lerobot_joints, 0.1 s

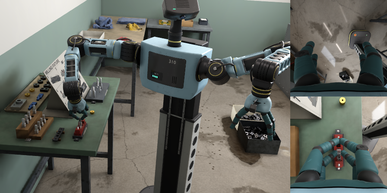R joints 98 71 -120 113 -88 97 103, 312 -362 95, -45 -22 -87, -49 87 3, 0, tips 19 -5 131, 19 8 131, -19 12 132, -19 -10 132. L joints 33 120 -25 111 -62 91 -84, 329 472 318, 0 0 -100, 0 -100 0, 112, tips 19 66 131, 19 -66 131, -19 -66 131, -19 66 131. Torso joints 762. Base. Camera 1369 649 867, -78 -47 -41, -53 84 5
{"right_j1.pos": 97.8, "right_j2.pos": 70.6, "right_j3.pos": -119.9, "right_j4.pos": 113.3, "right_j5.pos": -88.3, "right_j6.pos": 96.8, "right_j7.pos": 102.6, "right_grip.pos": 0, "right_thumb_x.pos": 18.6, "right_thumb_y.pos": -4.9, "right_thumb_z.pos": 130.6, "right_index_x.pos": 18.6, "right_index_y.pos": 8.2, "right_index_z.pos": 130.6, "right_middle_x.pos": -18.6, "right_middle_y.pos": 11.8, "right_middle_z.pos": 132.0, "right_ring_x.pos": -18.6, "right_ring_y.pos": -9.9, "right_ring_z.pos": 131.8, "left_j1.pos": 32.7, "left_j2.pos": 120.5, "left_j3.pos": -25.4, "left_j4.pos": 110.8, "left_j5.pos": -62.5, "left_j6.pos": 90.7, "left_j7.pos": -84.1, "left_grip.pos": 100, "left_thumb_x.pos": 18.6, "left_thumb_y.pos": 66.1, "left_thumb_z.pos": 131.0, "left_index_x.pos": 18.6, "left_index_y.pos": -66.2, "left_index_z.pos": 131.0, "left_middle_x.pos": -18.6, "left_middle_y.pos": -66.2, "left_middle_z.pos": 131.0, "left_ring_x.pos": -18.6, "left_ring_y.pos": 66.1, "left_ring_z.pos": 131.0, "t1.pos": 762.1, "forward.pos": 0.0, "left.pos": 0.0, "turn_left.pos": 0.0}

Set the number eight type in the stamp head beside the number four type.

{"right_j1.pos": 96.5, "right_j2.pos": 69.9, "right_j3.pos": -120.3, "right_j4.pos": 112.5, "right_j5.pos": -89.0, "right_j6.pos": 95.2, "right_j7.pos": 102.6, "right_grip.pos": 0, "right_thumb_x.pos": 18.6, "right_thumb_y.pos": -2.6, "right_thumb_z.pos": 129.4, "right_index_x.pos": 18.6, "right_index_y.pos": 5.0, "right_index_z.pos": 129.4, "right_middle_x.pos": -18.6, "right_middle_y.pos": 4.2, "right_middle_z.pos": 128.6, "right_ring_x.pos": -18.6, "right_ring_y.pos": -2.0, "right_ring_z.pos": 128.7, "left_j1.pos": 32.7, "left_j2.pos": 120.5, "left_j3.pos": -25.4, "left_j4.pos": 110.8, "left_j5.pos": -62.5, "left_j6.pos": 90.7, "left_j7.pos": -84.1, "left_grip.pos": 100, "left_thumb_x.pos": 18.6, "left_thumb_y.pos": 66.1, "left_thumb_z.pos": 131.0, "left_index_x.pos": 18.6, "left_index_y.pos": -66.2, "left_index_z.pos": 131.0, "left_middle_x.pos": -18.6, "left_middle_y.pos": -66.2, "left_middle_z.pos": 131.0, "left_ring_x.pos": -18.6, "left_ring_y.pos": 66.1, "left_ring_z.pos": 131.0, "t1.pos": 762.1, "forward.pos": -0.1, "left.pos": 0.0, "turn_left.pos": 0.0}
